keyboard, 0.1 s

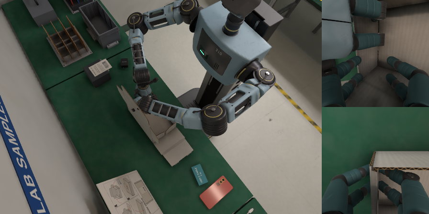R -69 1066 534, 0 100 0, 59 0 -81, 3, tips 19 -8 126, 19 10 129, -19 10 129, -19 -8 127. L -107 1026 460, -29 88 38, 52 48 -71, 45, tips 18 28 131, 19 -33 131, -19 -33 131, -19 28 131. Base. Camera 1102, 2 91 40, 100 -2 0

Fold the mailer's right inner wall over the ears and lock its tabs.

R> d1 r2 x3 thumb 0 -9 5 index 0 16 17 middle 0 15 17 ring 0 -13 10 L> x16 index 0 2 0 middle 0 1 0
